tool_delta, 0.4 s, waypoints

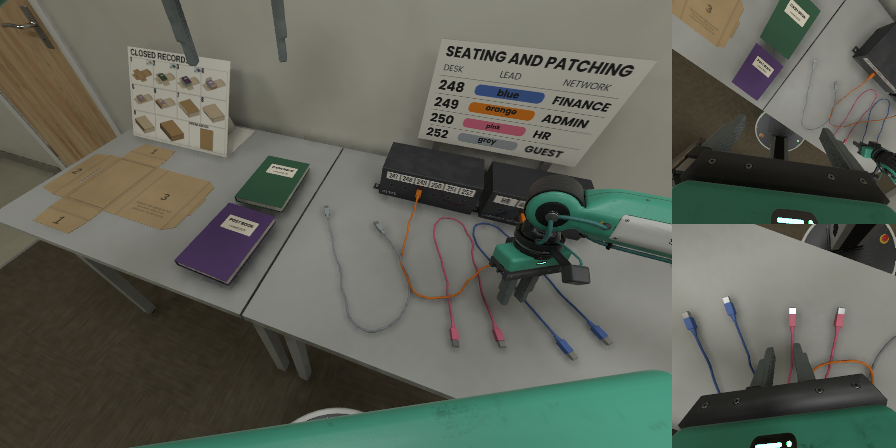R 343 502 257, 4 97 -26, -99 0 -17, 27. L -135 130 428, 0 100 0, 99 0 12, 110. Base. Camera 583, 0 75 66, 100 0 0

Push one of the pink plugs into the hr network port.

R522522525494500519500 L500500500500500500500
